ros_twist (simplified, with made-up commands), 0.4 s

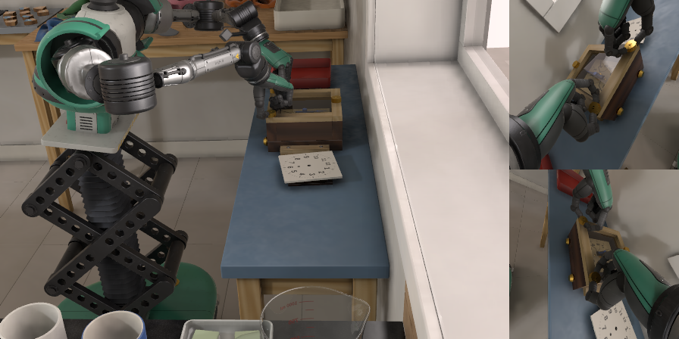R 454 -90 941, -1 0 -100, 59 81 0, 8, tips 17 32 106, 18 65 108, 6 44 70, -10 40 62, -21 39 56. L 459 77 941, -1 0 -100, -85 53 0, 5, tips 12 -32 106, 30 -61 108, 6 -44 67, -10 -40 59, -21 -40 54. Base. Camera 549 -1508 1552, -9 88 -47, 100 7 -7

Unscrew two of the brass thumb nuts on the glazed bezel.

right_twist: {linear: {x: 0.001, y: 0.006, z: 0.000}, angular: {x: -0.01, y: -0.01, z: 1.74}}
right_gripper: {position: 0.000}
right_thumb: {thumb_x: 0.000, thumb_y: 0.000, thumb_z: 0.000}
right_index: {index_x: 0.001, index_y: -0.003, index_z: -0.002}
right_middle: {middle_x: 0.000, middle_y: 0.000, middle_z: -0.007}
right_ring: {ring_x: 0.000, ring_y: 0.001, ring_z: -0.007}
right_little: {little_x: -0.001, little_y: 0.001, little_z: -0.007}
left_twist: {linear: {x: -0.005, y: 0.000, z: -0.001}, angular: {x: 0.01, y: -0.01, z: 1.74}}
left_gripper: {position: 0.000}
left_thumb: {thumb_x: 0.003, thumb_y: -0.001, thumb_z: -0.002}
left_index: {index_x: 0.000, index_y: 0.002, index_z: -0.003}
left_middle: {middle_x: 0.000, middle_y: -0.003, middle_z: -0.008}
left_ring: {ring_x: 0.000, ring_y: -0.001, ring_z: -0.003}
left_little: {little_x: -0.001, little_y: -0.003, little_z: -0.004}
cmd_vel: {linear: {x: 0.000, y: 0.000}, angular: {z: 0.000}}
